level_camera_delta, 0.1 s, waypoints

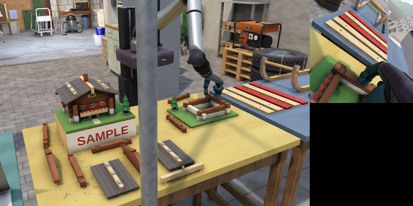R 290 518 1353, 0 100 0, 90 0 43, 43, tips 14 18 124, 23 76 125, 6 75 125, -10 40 66, -22 39 60. Base. Camera 616, 0 38 92, 100 0 0

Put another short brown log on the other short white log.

R502500500500500500499t500500500i500500500m500501500r500500500l500500500 B503480500
